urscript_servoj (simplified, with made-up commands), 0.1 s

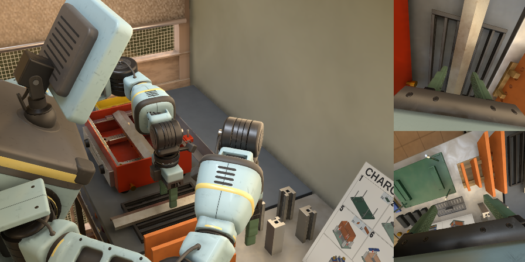R joints 129 56 -70 104 -78 115 -129, 477 -319 242, 0 0 -100, 0 100 0, 110. L joints 127 18 -98 108 93 -83 -86, 435 22 58, 0 0 -100, 9 -100 0, 56. Torso joints 345. Base. Camera 107 -1007 943, 32 79 -53, 93 -37 0
right: servoj([2.2584, 0.9847, -1.2173, 1.8110, -1.3690, 2.0040, -2.2565])
right: rq_move(0)
left: servoj([2.2169, 0.3132, -1.7070, 1.8773, 1.6270, -1.4429, -1.5003])
left: rq_move(126)
set_torso([0.345])
set_base([0.000, 0.000, 0.0000])

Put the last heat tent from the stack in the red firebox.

left: servoj([2.1885, 0.3111, -1.7258, 1.8759, 1.5914, -1.4233, -1.4961])
set_base([0.000, 0.000, 0.0003])
